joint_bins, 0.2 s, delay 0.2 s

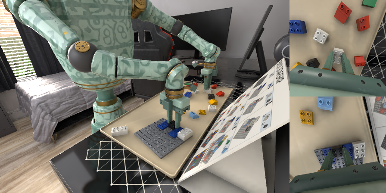R joints 55 -9 -77 51 76 -94 3, 447 62 34, 0 0 -100, 99 -10 0, 30. L joints 28 67 -51 83 91 -75 -146, 375 497 37, 0 1 -100, -3 100 1, 24. Torso joints 388. Base. Camera 730 -322 372, -69 59 -42, 67 74 -7

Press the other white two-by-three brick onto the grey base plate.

128 127 128 125 127 130 126 1 128 128 128 128 128 128 128 3 128 128 128 128
